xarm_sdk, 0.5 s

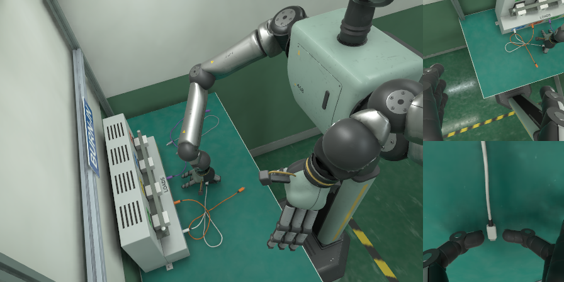R 448 -182 13, -5 -20 -98, 92 -38 3, 22, tips 0 -21 129, 23 98 133, 0 19 130, -23 102 129. L 379 270 546, 32 -18 -93, -36 -93 5, 126, tips 0 76 145, 23 -74 147, 0 -74 147, -23 -74 147. Base. Camera 555 506 1110, -15 -63 -76, -94 33 -10
right.set_servo_cartesian([448.1, -181.5, 12.9, 178.3, 11.7, 67.3])
right.set_gripper_position(146)
right.move_thumb(0.0, -20.6, 128.8)
right.move_index(23.0, 98.4, 132.9)
right.move_middle(0.0, 18.8, 130.2)
right.move_ring(-23.0, 102.4, 129.2)
left.set_servo_cartesian([378.7, 269.9, 545.7, 176.8, -21.0, -20.1])
left.set_gripper_position(850)
left.move_thumb(0.0, 75.8, 144.9)
left.move_index(23.0, -74.1, 146.5)
left.move_middle(0.0, -74.1, 146.5)
left.move_ring(-23.0, -74.1, 146.5)
base.move(0.0, 0.0, 0.0)

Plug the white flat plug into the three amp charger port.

right.set_servo_cartesian([446.1, -183.1, -2.7, 178.1, 11.8, 67.4])
right.set_gripper_position(53)
right.move_thumb(0.0, -14.7, 128.5)
right.move_index(23.0, 101.8, 129.5)
right.move_middle(0.0, 10.7, 130.3)
right.move_ring(-23.0, 101.5, 130.0)
left.set_servo_cartesian([378.3, 270.4, 545.7, 176.9, -21.0, -20.1])
base.move(0.0, -0.1, 0.0)
